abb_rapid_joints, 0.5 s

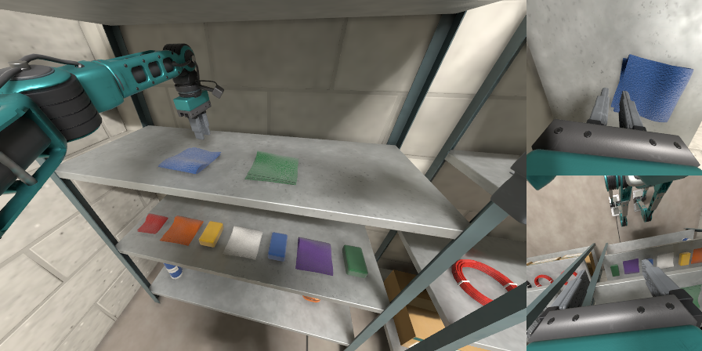R joints 134 55 -84 122 136 -109 77, 260 -200 1145, 0 0 -100, 0 100 0, 94. L joints 105 30 -99 39 -81 91 -92, 632 333 1019, 13 -2 -99, -97 18 -13, 22. Torso joints 141. Camera 126 19 1233, 81 17 -57, 21 -98 0
T_ROB_R: MoveAbsJ [134.5,54.9,-84.3,122.3,136.3,-109.1,76.9], vmax, fine, tool0;
T_ROB_R: g_MoveTo 94.0;
T_ROB_L: MoveAbsJ [104.8,30.0,-98.8,38.6,-80.9,91.5,-92.2], vmax, fine, tool0;
T_ROB_L: g_MoveTo 21.9;
Set_torso [140.9];

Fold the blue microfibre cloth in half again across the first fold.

T_ROB_L: MoveAbsJ [105.4,29.0,-98.6,36.8,-80.9,92.4,-93.6], vmax, fine, tool0;
